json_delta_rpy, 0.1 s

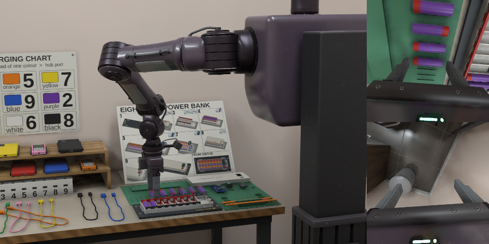R 559 -332 174, 0 0 -100, 90 43 0, 110. L 464 320 27, 0 0 -100, -100 0 0, 78. Base. Camera -1245 680 576, 95 -26 -18, -27 -96 -1

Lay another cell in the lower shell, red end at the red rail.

{"left": {"grip": 0.48}}
